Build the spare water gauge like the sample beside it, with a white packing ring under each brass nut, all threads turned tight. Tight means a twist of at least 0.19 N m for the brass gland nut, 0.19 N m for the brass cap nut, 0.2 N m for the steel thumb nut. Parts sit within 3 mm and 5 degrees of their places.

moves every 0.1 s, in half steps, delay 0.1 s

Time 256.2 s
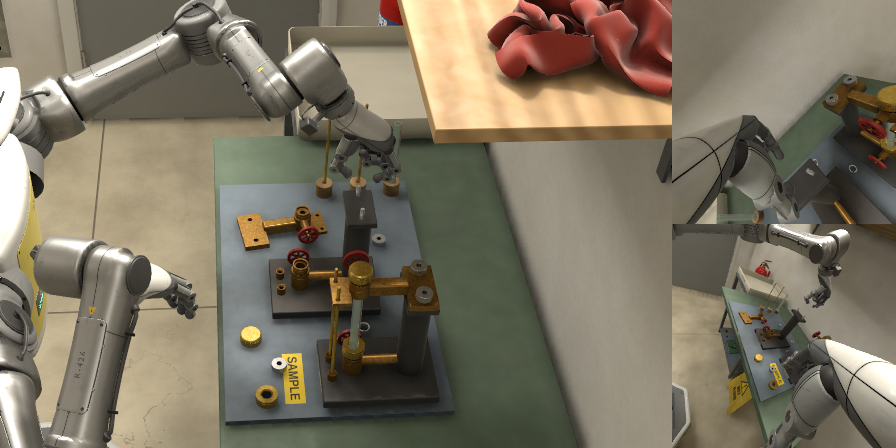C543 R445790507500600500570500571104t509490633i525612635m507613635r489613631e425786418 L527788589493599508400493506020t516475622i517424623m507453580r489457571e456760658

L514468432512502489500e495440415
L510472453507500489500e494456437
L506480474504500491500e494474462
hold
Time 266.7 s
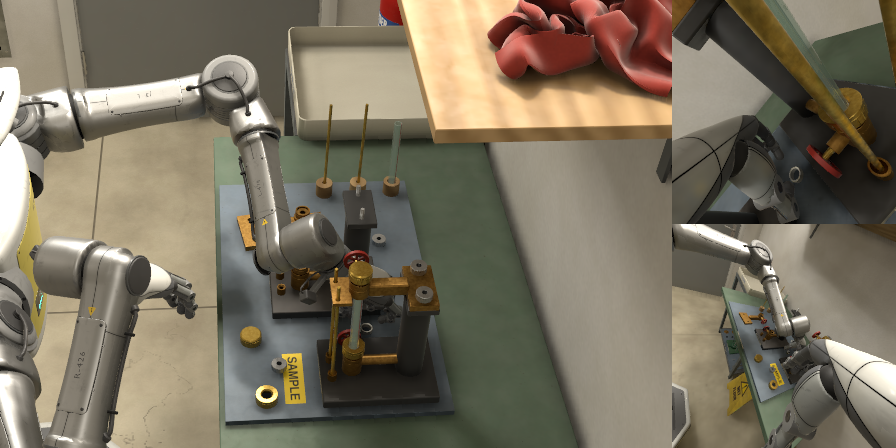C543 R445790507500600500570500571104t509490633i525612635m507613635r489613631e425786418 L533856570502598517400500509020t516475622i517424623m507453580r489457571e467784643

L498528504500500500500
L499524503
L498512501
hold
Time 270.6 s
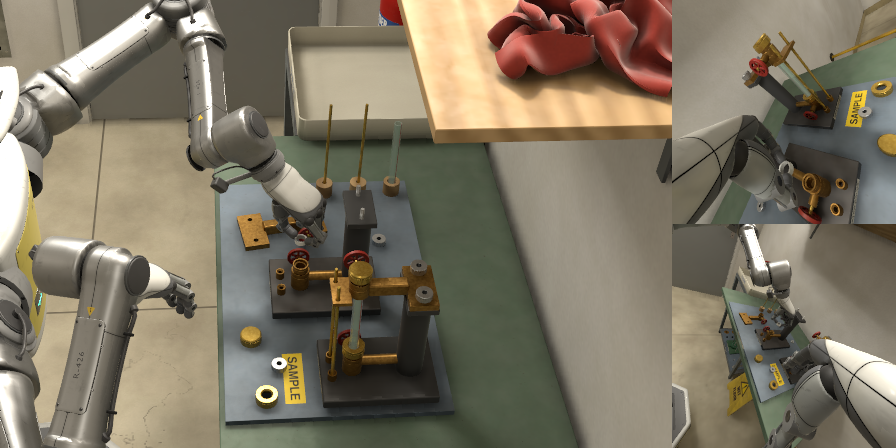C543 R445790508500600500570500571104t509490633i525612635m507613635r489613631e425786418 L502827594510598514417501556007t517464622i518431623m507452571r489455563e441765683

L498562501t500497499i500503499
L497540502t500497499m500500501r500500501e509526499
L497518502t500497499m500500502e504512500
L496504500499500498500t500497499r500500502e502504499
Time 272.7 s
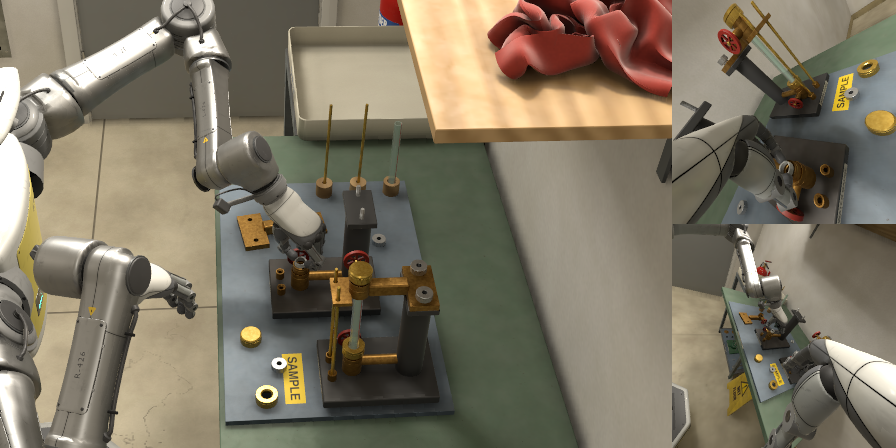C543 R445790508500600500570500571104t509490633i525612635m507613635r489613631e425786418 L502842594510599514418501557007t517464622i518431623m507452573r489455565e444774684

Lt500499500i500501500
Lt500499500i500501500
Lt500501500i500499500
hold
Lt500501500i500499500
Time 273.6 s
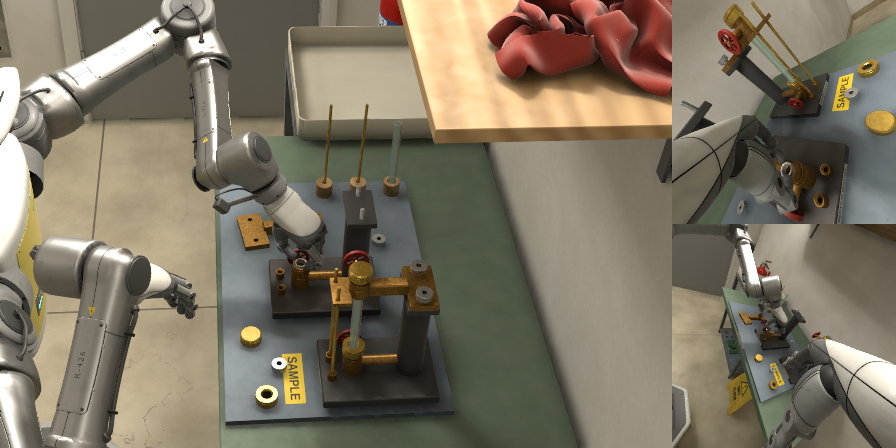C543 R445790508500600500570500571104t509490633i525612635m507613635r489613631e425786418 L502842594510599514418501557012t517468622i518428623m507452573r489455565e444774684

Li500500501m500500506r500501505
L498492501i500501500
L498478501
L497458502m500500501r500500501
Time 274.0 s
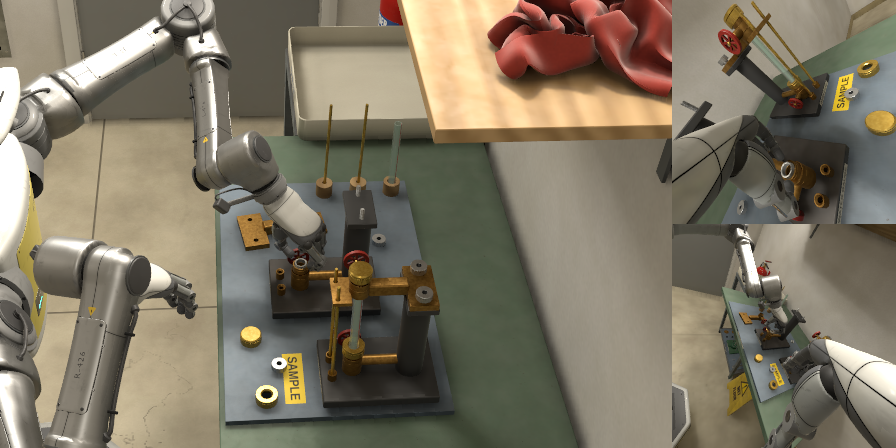C543 R445790508500600500570500571104t509490633i525612635m507613635r489613631e425786418 L502841594511599514418501557018t516473622i517425624m507453579r489456570e444774684

L497436502
L498416501
L498404501e478436494
L498400501e476434491
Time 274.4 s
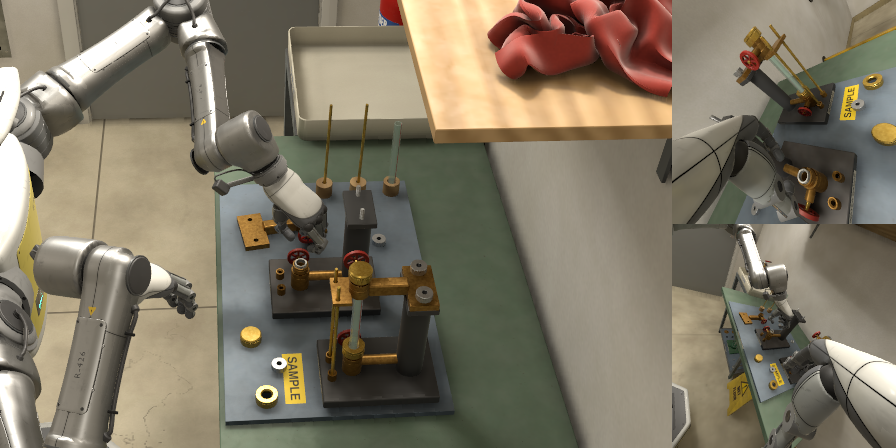C543 R445790508500600500570500571104t509490633i525612635m507613635r489613631e425786418 L502828594511599514418501557018t516473622i517425623m507453580r489456571e441765684

L497402502e478442490
L497418502e482456492
L498440501
L499464503
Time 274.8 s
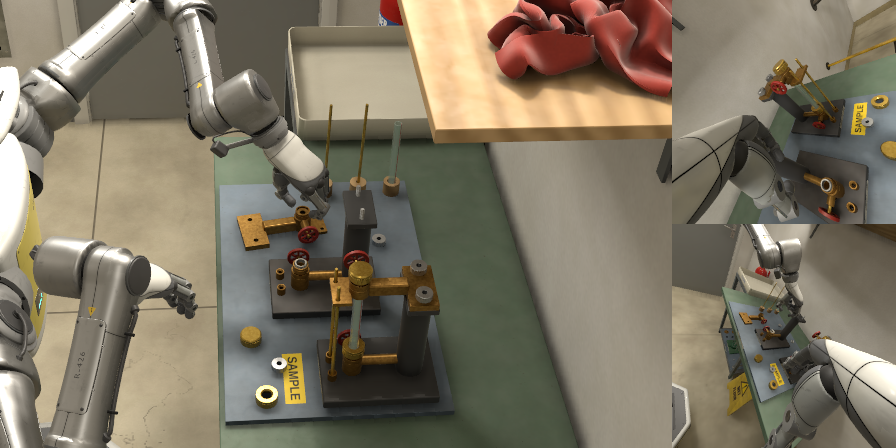C543 R445790507500600500570500571104t509490633i525612635m507613635r489613631e425786418 L501808594511599513418501557018t516473622i517425623m507453580r489456571e436753682

hold
L497496502
hold
hold
Lt500501501i500498502m500500501
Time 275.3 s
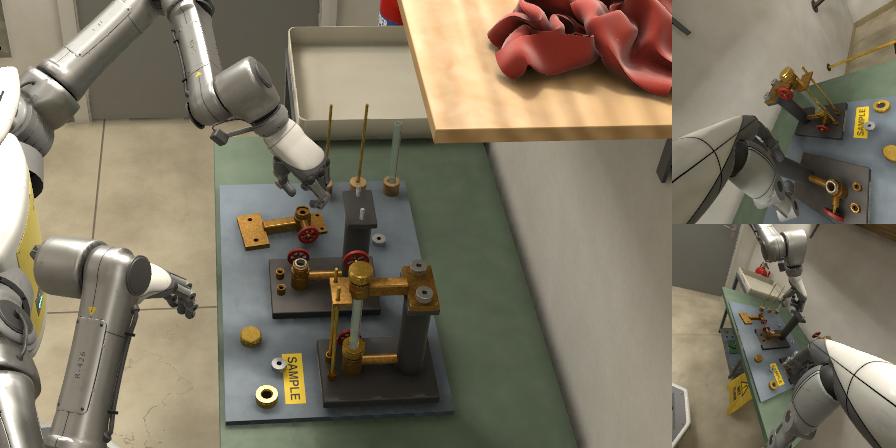C543 R445790508500600500570500571104t509490633i525612635m507613635r489613631e425786418 L501804594510599514418501557018t516473622i517425623m507453580r489456571e435751682

Lt498507506i500490508m499499512
Lt496519512i502477512m498485537
Lt494530510i506469509m499461550
Lt495528504m501439540
Li506487499m502454518
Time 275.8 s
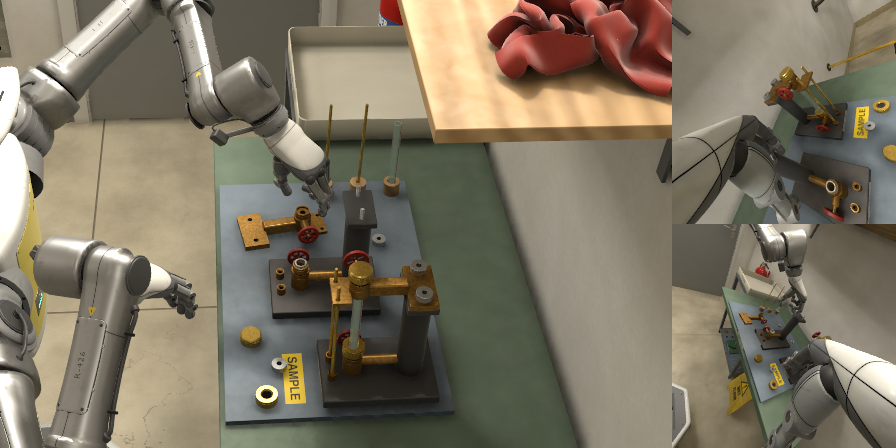C543 R445790508500600500570500571104t509490633i525612635m507613635r489613631e425786418 L501804594510599514418501557055t512491634i519401636m505440617r489456571e435751682

L498498501t499508499i504495499m501472503
Lt499504499m500489500
hold
hold
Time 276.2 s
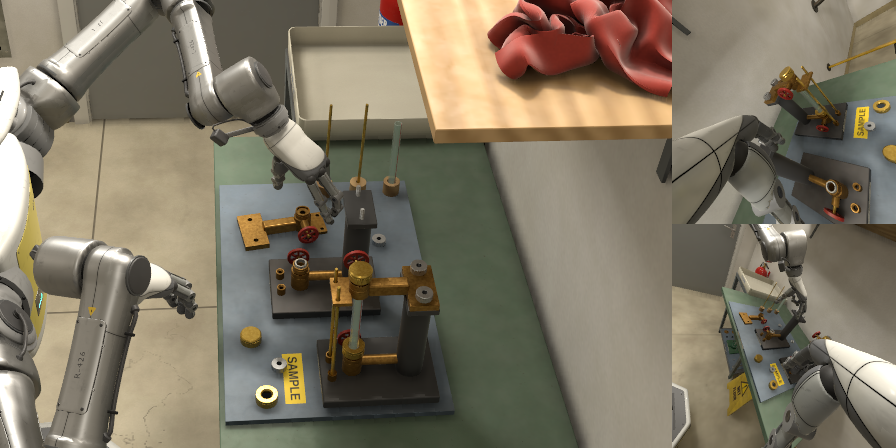C543 R445790508500600500570500571104t509490633i525612635m507613635r489613631e425786418 L502804594510599514418501557104t509510633i526387635m507390635r489456571e435751682

L494506490t501495501i500504501m500505500
L491516473498500501500t501491501i500507501m500509500
L487530450497500502500t502489501i500510500m500511500
L484542428495500503500t502489500i500510500m500511500
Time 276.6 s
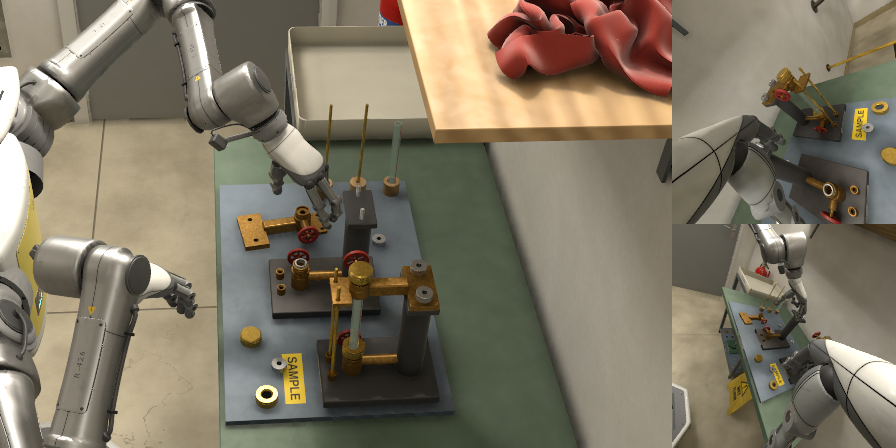C543 R445790508500600500570500571104t509490633i525612635m507613635r489613631e425786418 L501806591510599513418501557097t509505634i526392636m506392635r489456571e437751680

L481550414495500503500t502490500i500510500m500511500e554518441
L479554406494500506500t502490500i500510500m500511500
L477554403493500504500t502490500i500510500m500511500
L477556403493500504500t502491500i500510500m500505500
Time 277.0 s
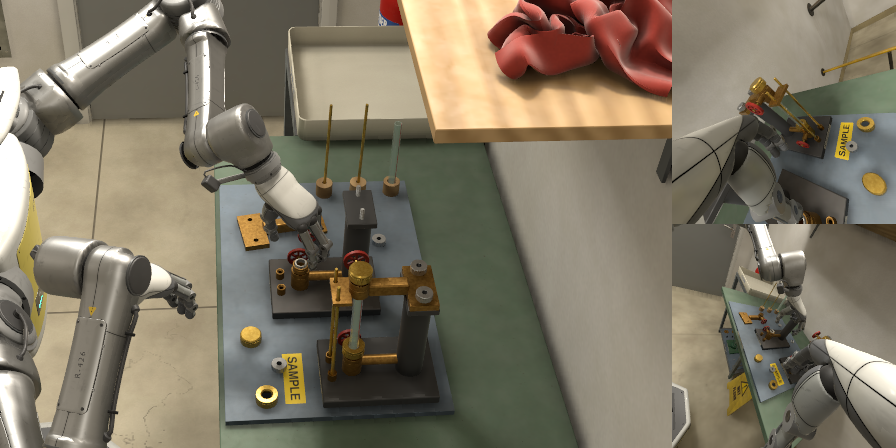C543 R445790507500600500570500571104t509490633i525612635m507613635r489613631e425786418 L498816572507599510418500557070t512492634i526405636m506407636r489456571e448755668

L478556405493500504500t500497500i500504500m500505500
L478556405493500504500t500497500i500504500e547542420
L478556405491500505500t500498500e540542417
L479556406491500505500t501487498i499507499m500507498r500500498
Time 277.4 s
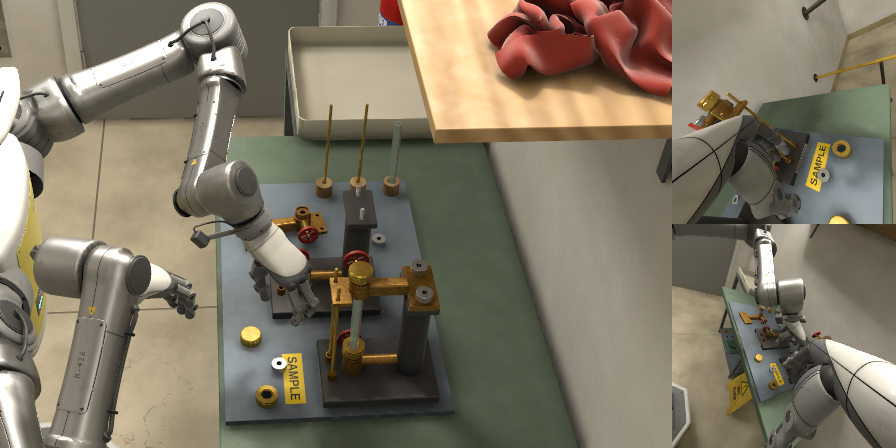C543 R445790507500600500570500571104t509490633i525612635m507613635r489613631e425786418 L493829551503600506418500557055t513485634i526413636m506414636r489456571e460763651

L480554417492500502500t500499500i500501500m500501500r500501500
L484552431494500501500r500500501
L489546460r500500501
L496534484
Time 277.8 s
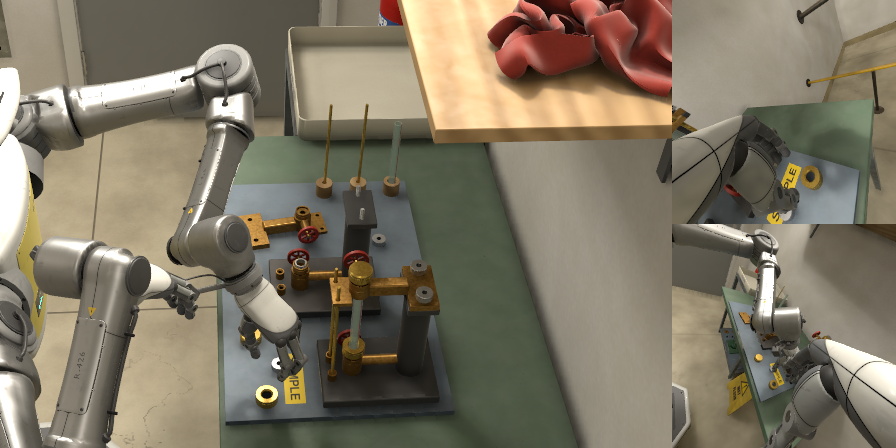C543 R445790507500600500570500571104t509490633i525612635m507613635r489613631e425786418 L489841531500600501418499557048t513481634i525416636m506417635r489457571e466774634

L497518499
hold
hold
hold
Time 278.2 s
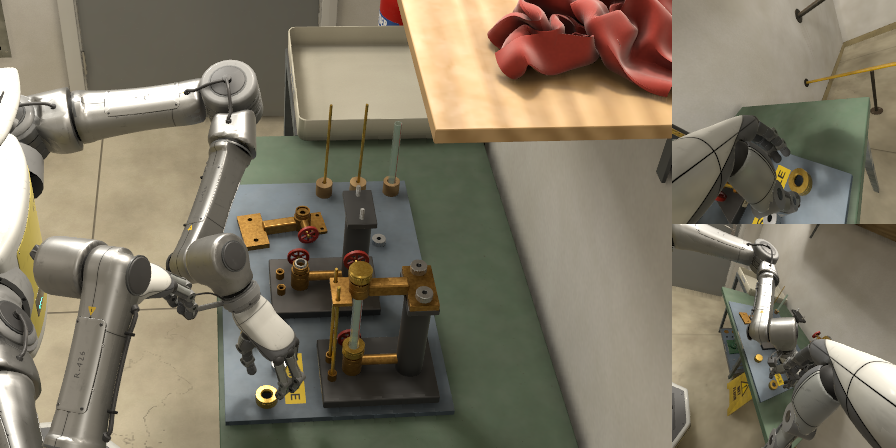C543 R445790508500600500570500571104t509490633i525612635m507613635r489613631e425786418 L489846529500600500418500557051t513483634i526416636m506416636r489456571e468778632

L498512501
L501524502498502501500
L501530502e503524498
L500530504e502518496
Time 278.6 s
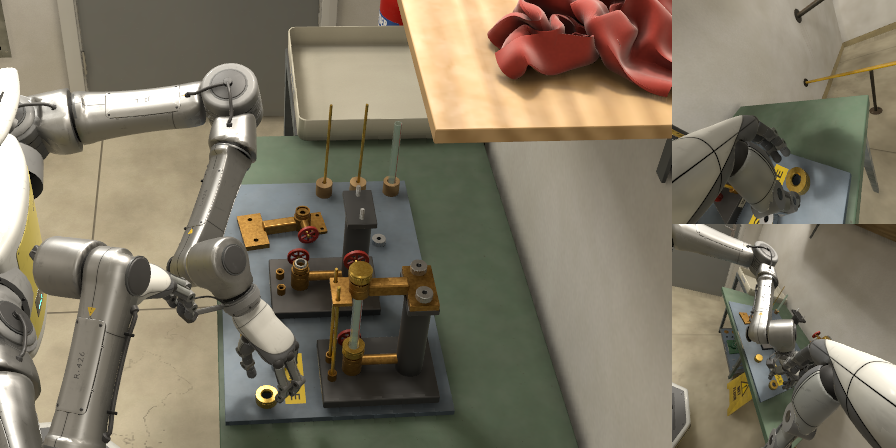C543 R445790507500600500570500571104t509490633i525612635m507613635r489613631e425786418 L489849529500600500418500557051t513483634i526416636m506416636r489456571e468781632

L497528502
L497524502
L497514502
hold
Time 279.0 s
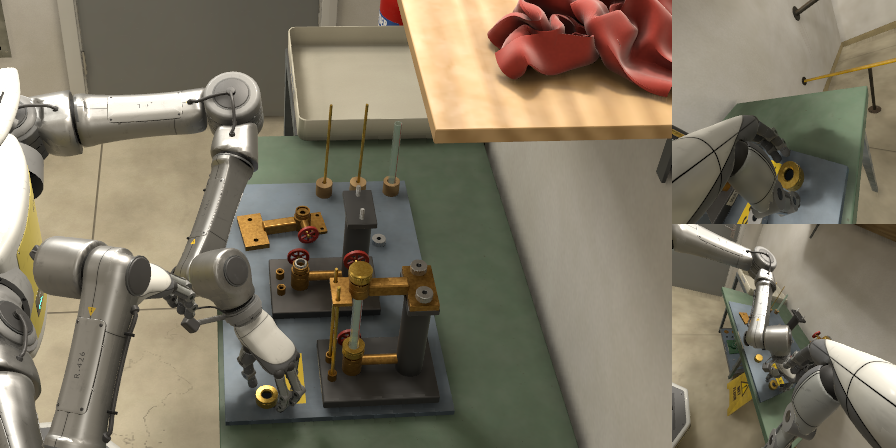C543 R445790507500600500570500571104t509490633i525612635m507613635r489613631e425786418 L489856529500600500418500557051t513483634i526416636m506416636r489456571e469785632

L498498501
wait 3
Lt501496500i500504500m500504500
Lt501494500i500506500m500505500
Lm500505500
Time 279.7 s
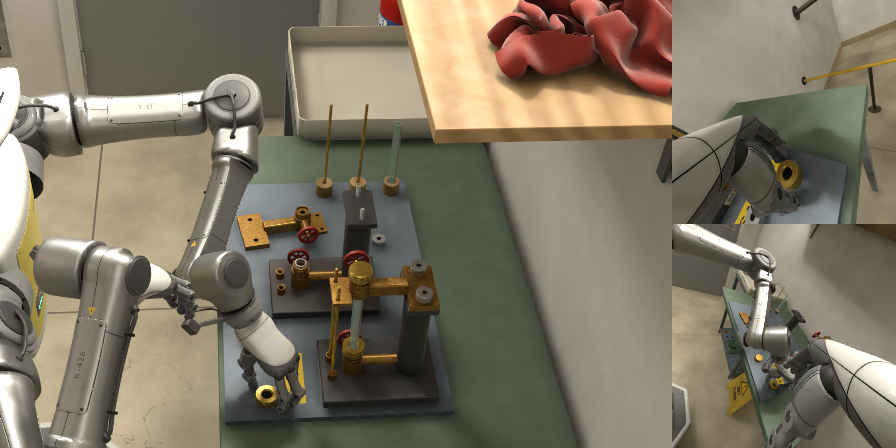C543 R445790507500600500570500571104t509490633i525612635m507613635r489613631e425786418 L489856529500600500418500557047t513481634i526418636m506418636r489456571e469785632

Lt501496500i500506500m500505500
Lt501496500i500506500m500505500
Li500507500m500505500
Lt501496500i500507500m500505500
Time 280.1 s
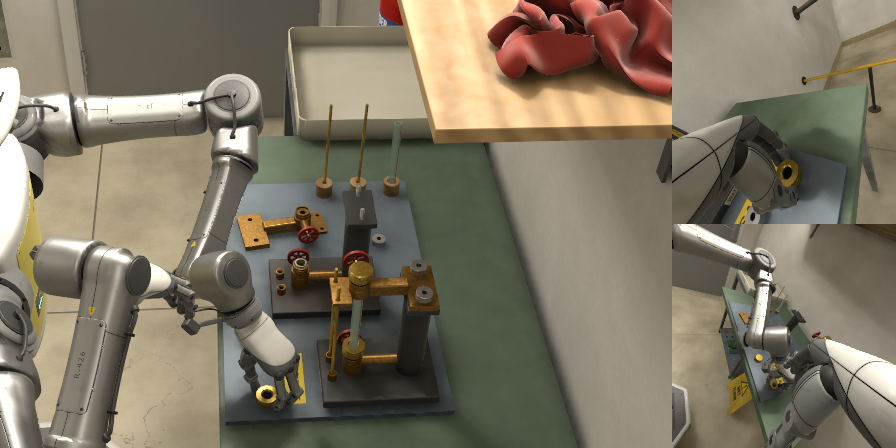C543 R445790507500600500570500571104t509490633i525612635m507613635r489613631e425786418 L489856529500600500418500557035t514476634i526425636m506424636r489456571e469785632

Lt500501500i500502500m500505500
Lm500506500
Lt501494499i499505499m500502499
Lt501487498i499507498m500502498r500500497
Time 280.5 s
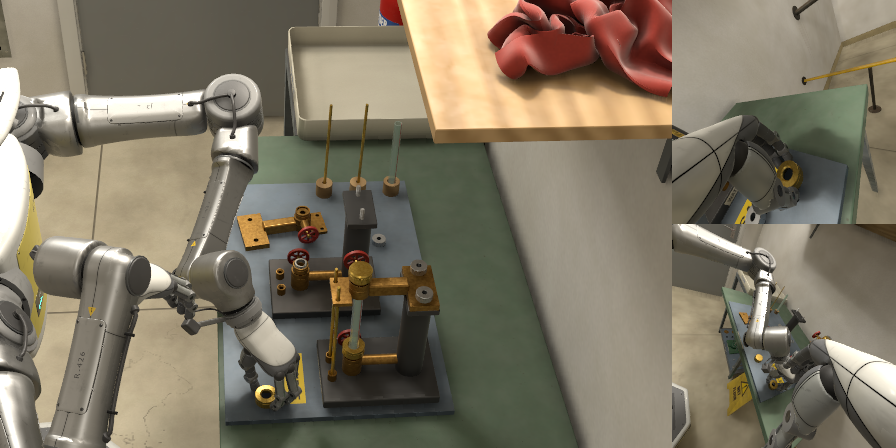C543 R445790507500600500570500571104t509490633i525612635m507613635r489613631e425786418 L489856529500600500418500557033t514478634i526428636m506429636r489456571e469785632

Lt501489498i499505498m500500498
Lt501489498i499506498m500502499r500500497
Lt501490498r500500497
Lt501491498m500503499r500500497
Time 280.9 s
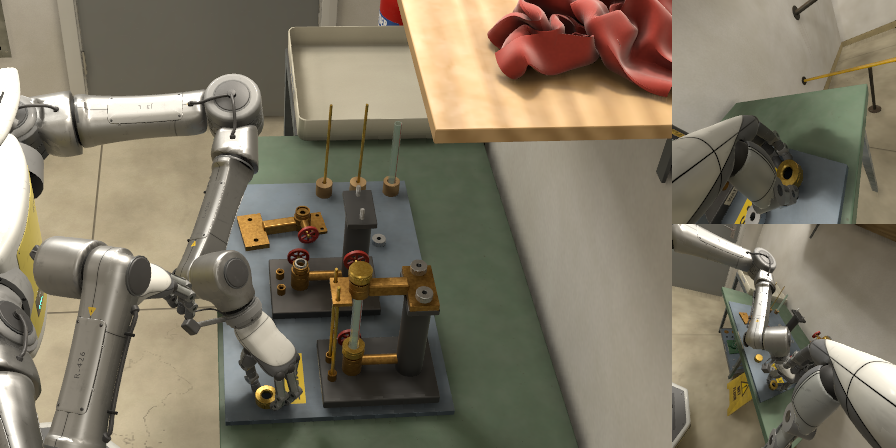C543 R445790507500600500570500571104t509490633i525612635m507613635r489613631e425786418 L489856529500600500418500557031t514475634i526428636m506428635r489456568e469785632

Lt501491498r500500497
Lt501491498r500499497
L497492502
L497484502t500490498r500499497
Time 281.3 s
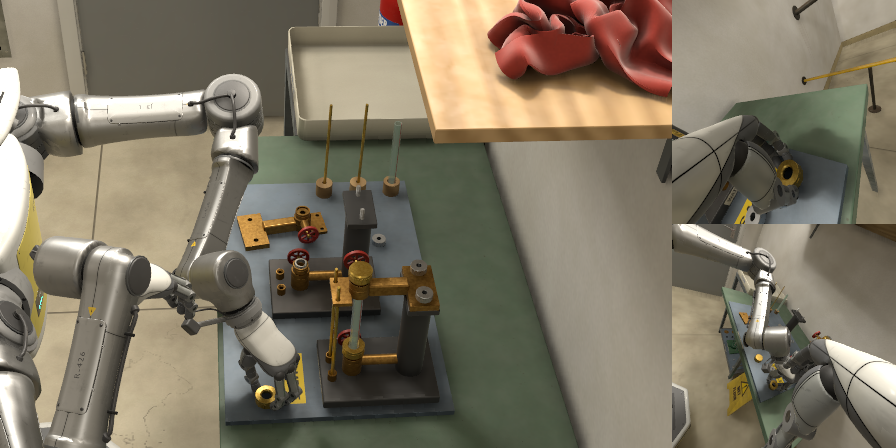C543 R445790507500600500570500571104t509490633i525612635m507613635r489613631e425786418 L489856529500600500418500557031t514475634i526428636m506428635r489456564e469785632

L499470505500498500500t500490498r500499497
L501454509500494500500t500490498
L503452526500478500500t500490498i499508498r500499498
L509462555500454500500t501488498m500504499r500499499e493468516
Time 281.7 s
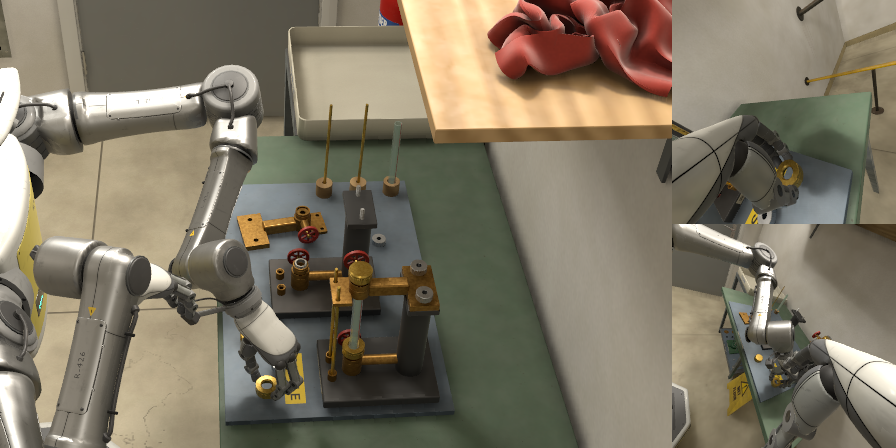C543 R445790507500600500570500571104t509490633i525612635m507613635r489613631e425786418 L490849531500600499416500554031t514475634i526428636m506428635r489455561e468781633

L514472577500438500500t501487498i499509498
L517474585502430499500t501486497
L516474588502428499500t501487497
L515474586502428499500t501487497m500505499e492472514
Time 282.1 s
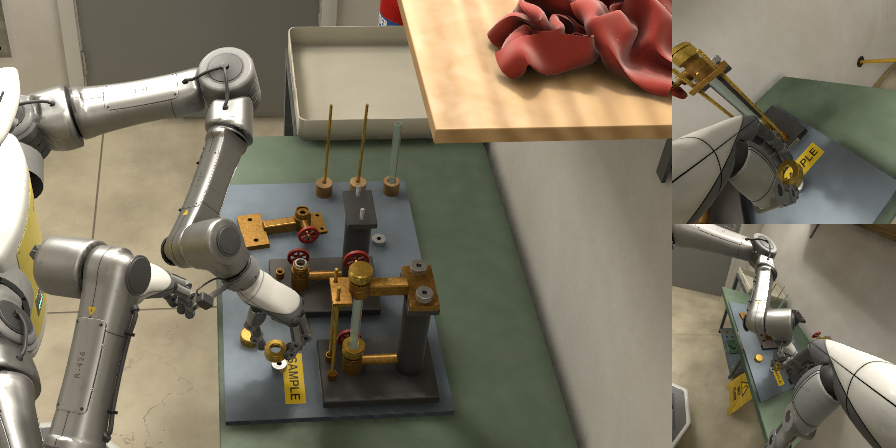C543 R445790508500600500570500571104t509490633i525612635m507613635r489613631e425786418 L493843547500600499401500510031t514475634i526428636m506428635r489454560e466776638

L517472585503428501500t501487497e492470509
L515472586503428501500t500487497e492476509
L515474586503428501500t500487497e493480511
L517474585502428499500t500487497e488462507
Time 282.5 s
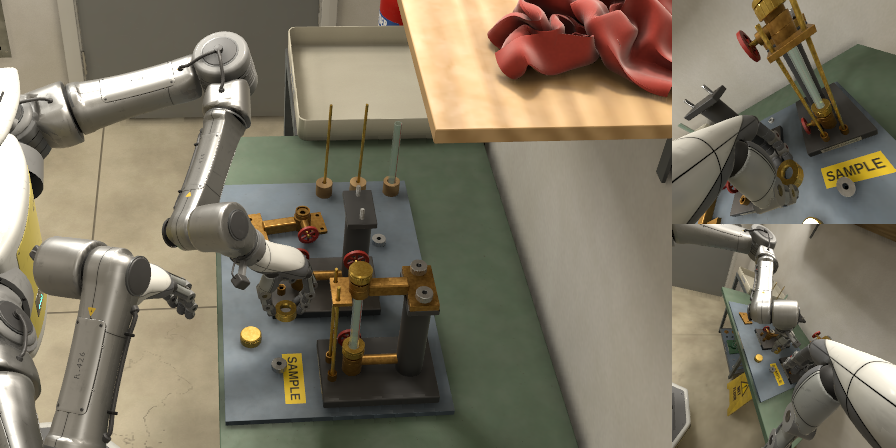C543 R445790507500600500570500571104t509490633i525612635m507613635r489613631e425786418 L497837567500600499412500452030t514475634i526428636m507428635r489454560e464769643

L517472585502428499500t500487497e481442504
L515472586503428501500t500487497e475428496
L516478583501430502500t500487497e472426491
L514488577500436500500t500487497m500504498e479448491
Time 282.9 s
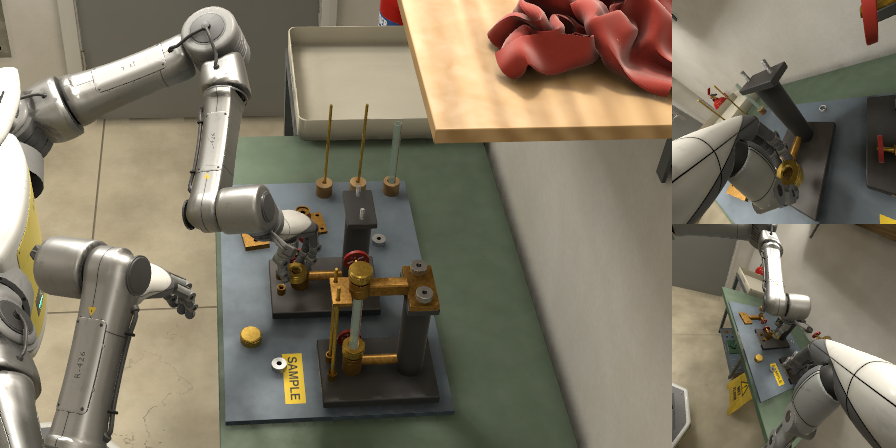C543 R445790507500600500570500571104t509490633i525612635m507613635r489613631e425786418 L500833583501600499443499418030t514475634i526428636m507428635r489454560e460759644

L510502557502452499500t500487497e488468486
L505520532503474501500t500487497e497486483
L501522513t500487497e505502488
L499510505t500487497e506506494
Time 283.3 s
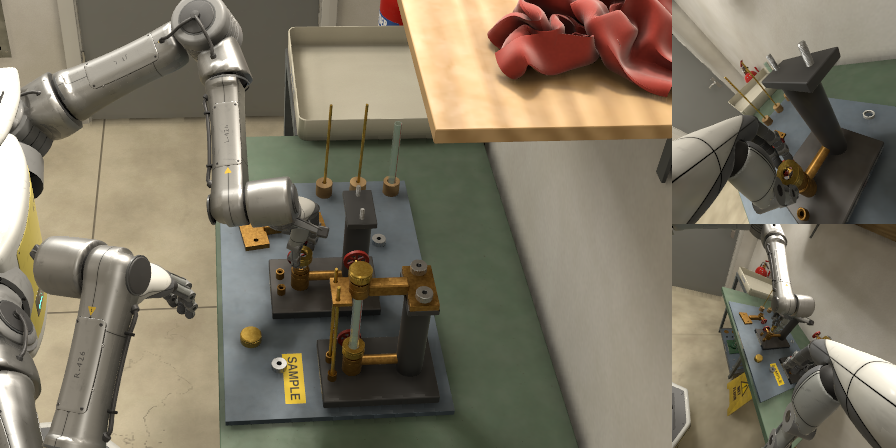C543 R445790508500600500570500571104t509490633i525612635m507613635r489613631e425786418 L502835593500600499470500405030t514475634i526428636m507428635r489454560e457751642

Lt500487497e502504496
Lt500487497
Lt500487497
L497500502t500487497
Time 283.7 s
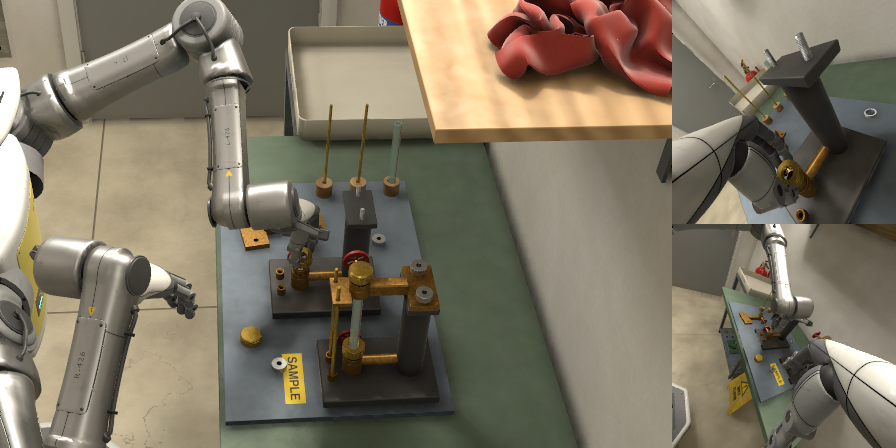C543 R445790507500600500570500571104t509490633i525612635m507613635r489613631e425786418 L502836593500600500469500405030t514475634i526428636m507428635r489454560e457751642

L494506501t500487497
L494510501t500487497
L497510502t500487497
L498508504t500487497
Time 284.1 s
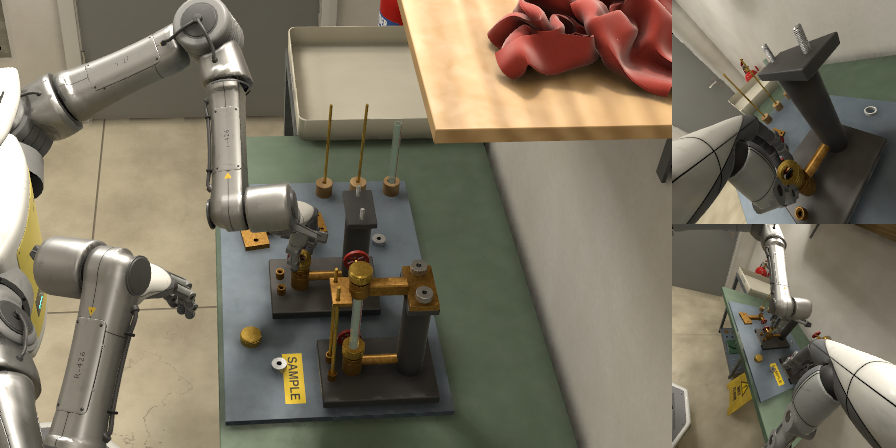C543 R445790507500600500570500571104t509490633i525612635m507613635r489613631e425786418 L501837593500600500469500405030t514475634i526428636m507428635r489454560e457752642

L497506502t500487497
L497504502t500487497
Lt500487497
Lt500487497
Lt500487497m500504499
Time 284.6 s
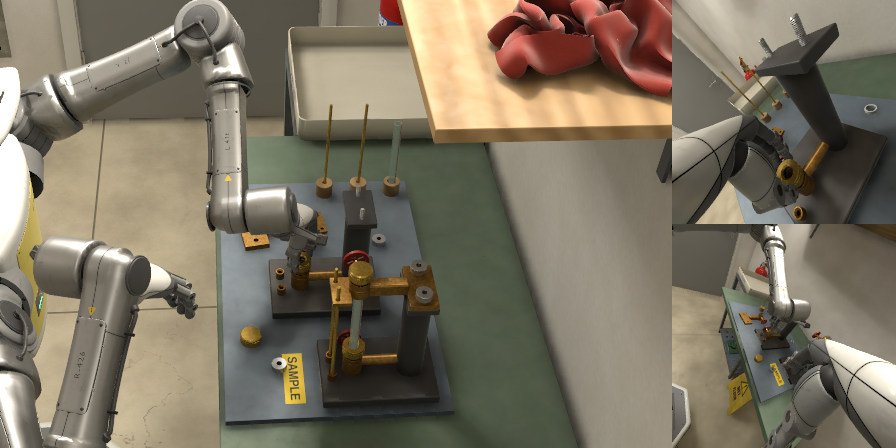C543 R445790507500600500570500571104t509490633i525612635m507613635r489613631e425786418 L501839593500600500469500405030t514474634i526428636m507428635r489454560e458753642

Lt500487497
Lt500487497
Lt500487498
L498500501499512498500t500487498
L498500501499536498500t500487497
L497500502500562500500t500487497i499510498
L497500502500580500500t500487497e481500559
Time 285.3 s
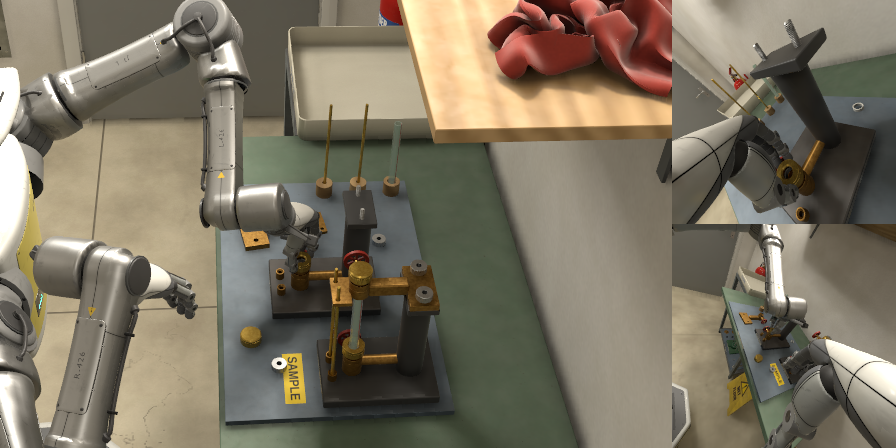C543 R445790507500600500570500571104t509490633i525612635m507613635r489613631e425786418 L501839593501600500453500412030t515474634i526428636m507428635r489454560e457753645

L498500501500588500500t500488497
L497500502499592498500t500488497
L497500502499594498500t500488497i498510497e466518589
L497500502498594501500t500488497
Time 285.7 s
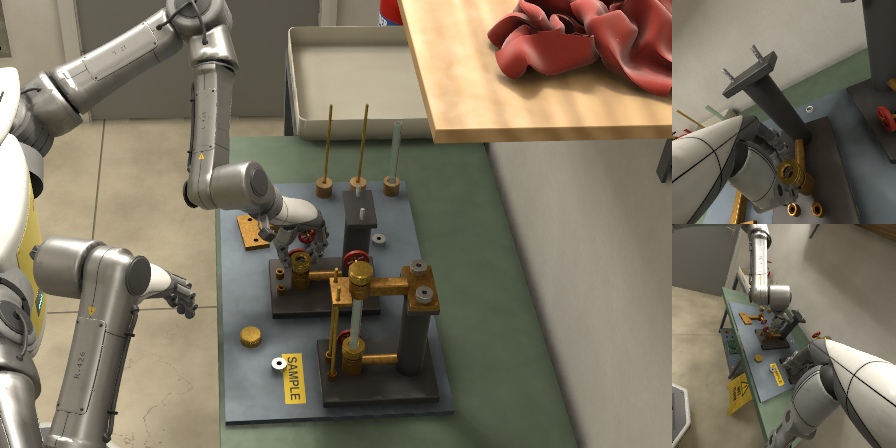C543 R445790508500600500570500571104t509490633i525612635m507613635r489613631e425786418 L502839594501600500409501459030t515474634i526428636m507428635r489454560e452754660

L496500500498592501500t500488497
L494500501497592499500t500488497e459520574
L494500501497594499500t500488498
L494500501498594501500t500489497i499511497
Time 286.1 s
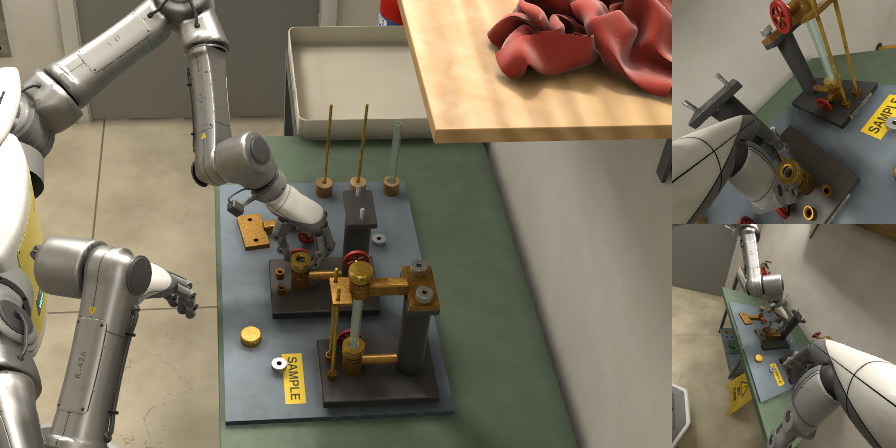C543 R445790508500600500570500571104t509490633i525612635m507613635r489613631e425786418 L502839593500600500404500527030t515473634i526427636m507427635r489454560e443757676

L495500503498586501500t500489498i499512497m500506498e478472506
L495500503498572501500t500490498
L494498501497550499500t500490498
L494498501499522498500t500490498
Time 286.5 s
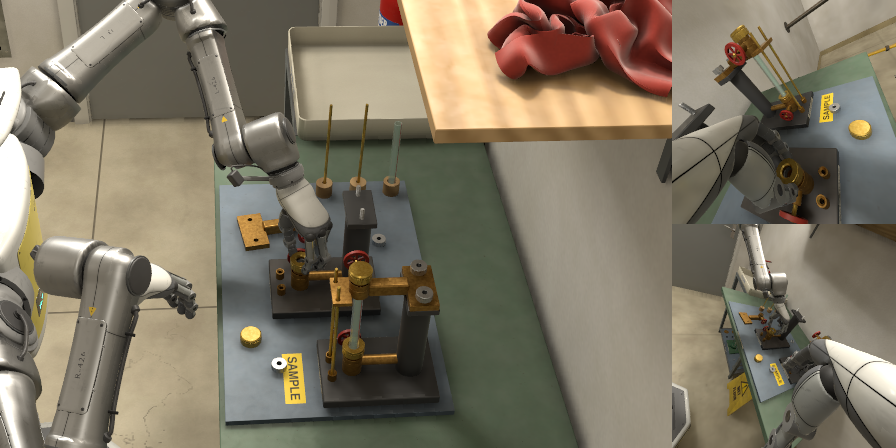C543 R445790507500600500571500571104t509490633i525612635m507613635r489613631e425786418 L502839593500600500435500576030t515473634i526427636m507427635r489454560e438751678

L495498503500506500500t500489497
Lt500489497
Lt500489497
Lt500489498
Lt500489498e504512507
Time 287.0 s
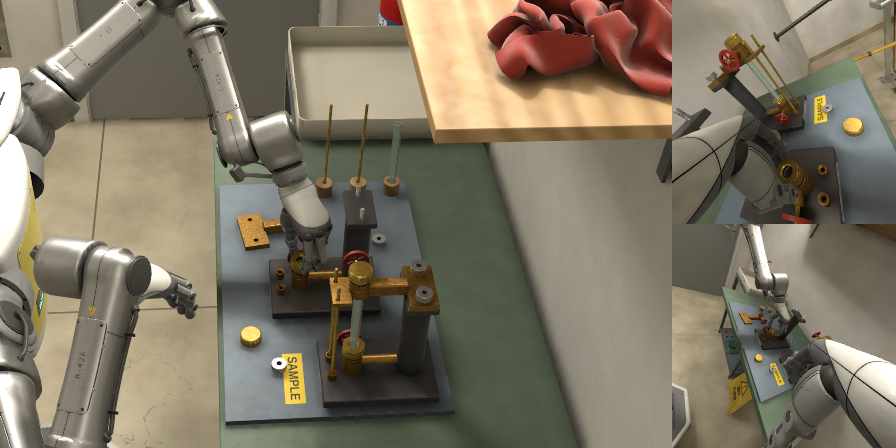C543 R445790507500600500570500571104t509490633i525612635m507613635r489613631e425786418 L502839593500600499439501579030t515473633i527427636m507427635r489454560e438749677

Lt500489498e506536522
Lt500489498e507558533
Lt500489498e507568535
Lt500489498e506568531
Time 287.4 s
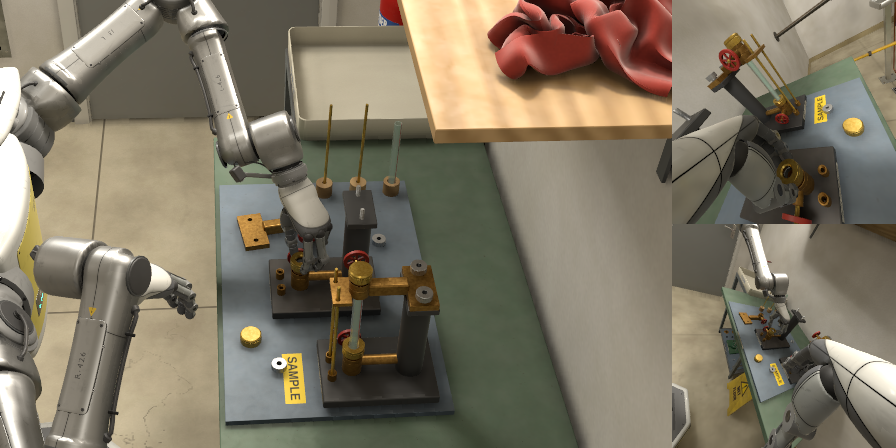C543 R445790507500600500570500571104t509490633i525612635m507613635r489613631e425786418 L502839593500600499439500579030t515473634i527427636m507427635r489454560e439756681

Lt500489498e508570526
Lt500489497e507574524
Lt500489497e506570519
Lt500489497
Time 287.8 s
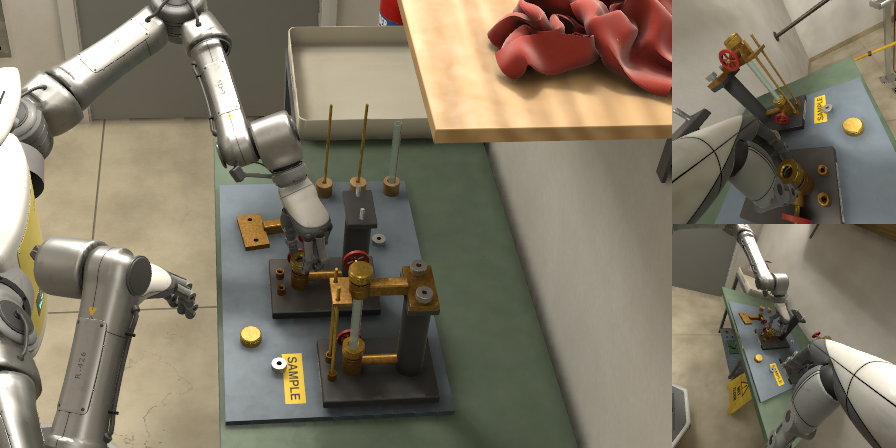C543 R445790507500600500570500571104t509490633i525612635m507613635r489613631e425786418 L502839593500600499439500579030t515473634i527427636m507427635r489454560e440770687

Lt500489498i498512497
Lt500489498
Lt500489498
Lt500489498
Lt500493498i499508498m500504499
Lt500498500i500502500m500501500
Lt500501500i500499500m500499500
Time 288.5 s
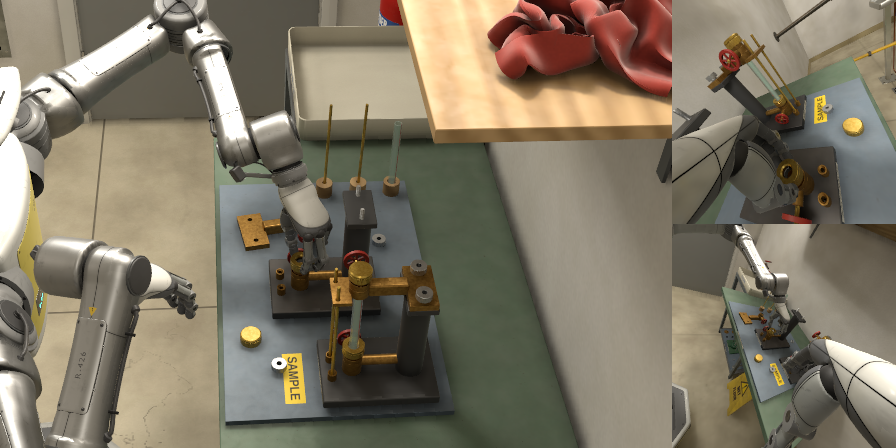C543 R445790507500600500570500571104t509490633i525612635m507613635r489613631e425786418 L502839593500600499439500579031t515474634i526427636m507427635r489454560e440775688

hold
Lt500501500m500499500
Lt500501500i500500499
Lt499504500i500497500m500497500
Lt499505500i499493499m500494499r500502504
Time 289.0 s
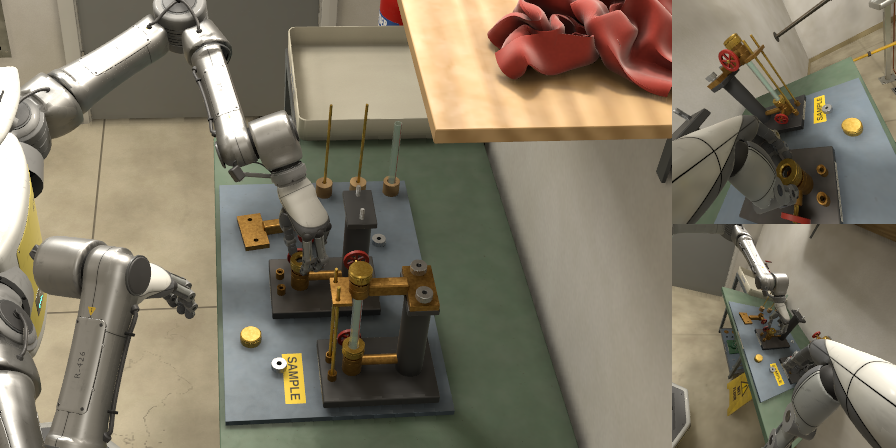C543 R445790508500600500570500571104t509490633i525612635m507613635r489613631e425786418 L501839593500600499439500579035t514475634i527424636m507424636r489454560e440775689

Lt499504500r500503507
Li499497500m500497500r500502508
Lr500501506
Li500501500m500501500r500500504
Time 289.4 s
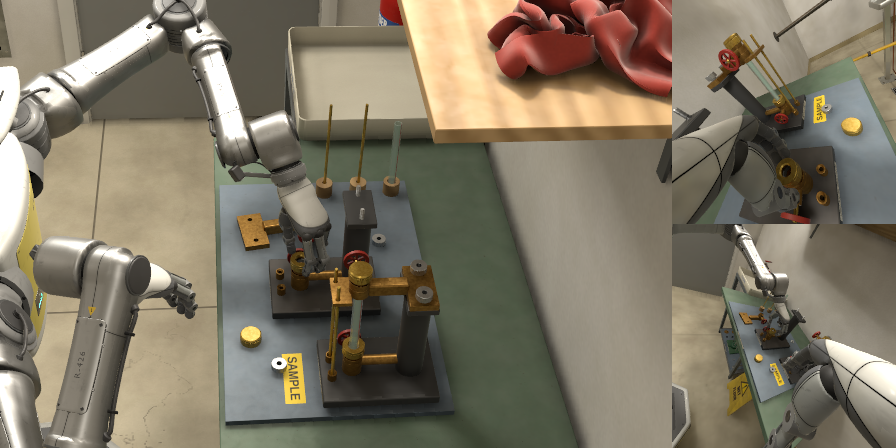C543 R445790508500600500570500571104t509490633i525612635m507613635r489613631e425786418 L501839594500600499439500579045t514479634i526418635m507418635r489457566e440775689

L498498501500492500500i500501500r500500503
L498498501500468500500
L497500502500442500500
L496500500500422500500
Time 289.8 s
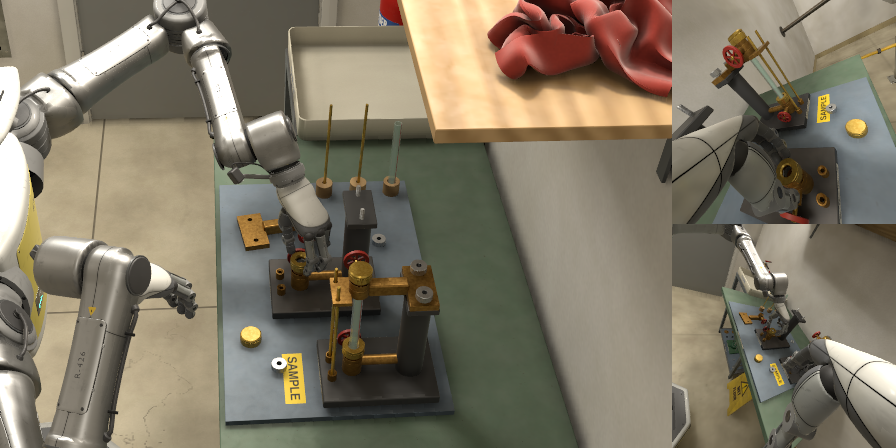C543 R445790508500600500570500571104t509490633i525612635m507613635r489613631e425786418 L502839594499600500431500573045t514480634i526419636m507419635r489457571e440776689

L497500499502410499500
L499498498502404499500
L499498498501404497500
L499498498502404499500
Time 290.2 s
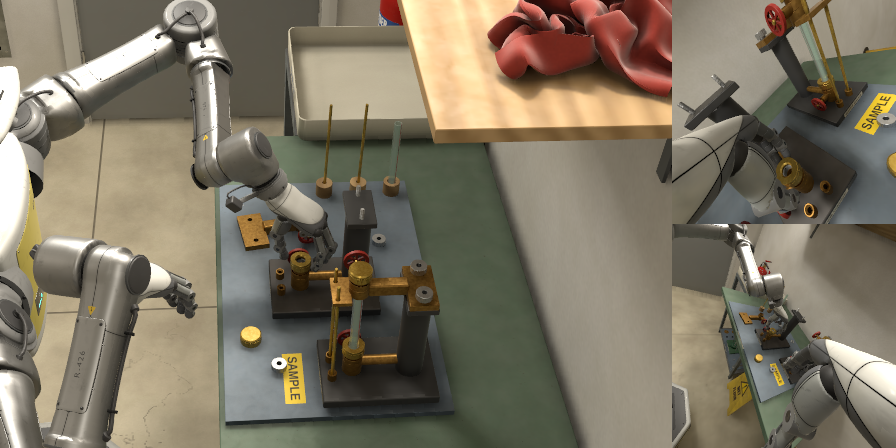C543 R445790508500600500570500571104t509490633i525612635m507613635r489613631e425786418 L501839594499600499401499516044t514480634i526419636m507419635r489457571e446779683

L497498499503408501500e552488417
L497498499503420501500
L497498499503440501500e529478437
L496498500503468501500
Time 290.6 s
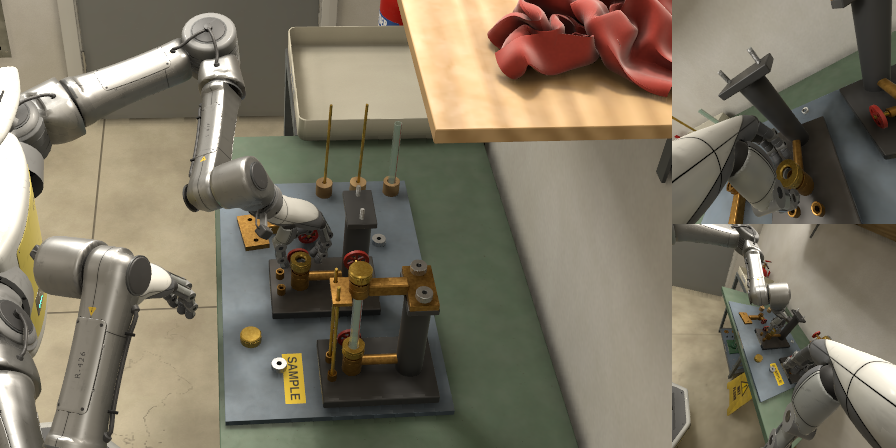C543 R445790507500600500570500571104t509490633i525612635m507613635r489613631e425786418 L502839593500600499416500446044t514480634i526419636m507419635r489457571e458777665

hold
L498498504
hold
Lt500498500i500503500m500502500
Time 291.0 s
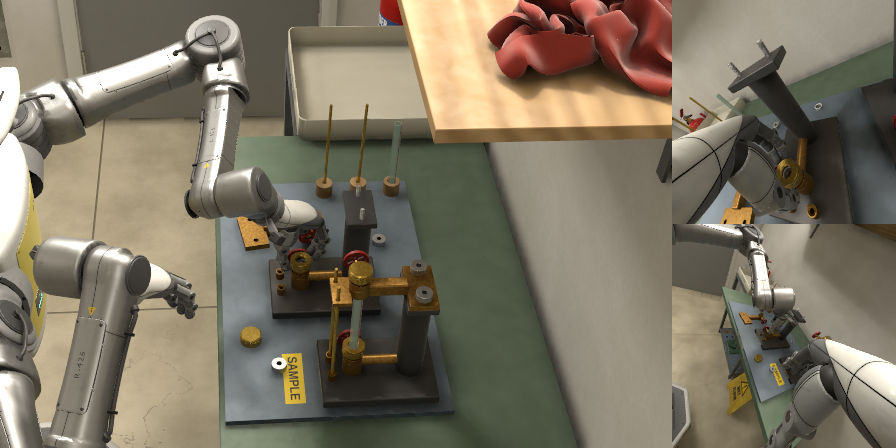C543 R445790508500600500570500571104t509490633i525612635m507613635r489613631e425786418 L502839593500600500421500439044t514480634i526419636m507419635r489457571e458776663

Lt501495500i500506500m500504500
Li500506500m500504500
Lt501496500i500506500m500504500
Lt501496500i500506500m500504500
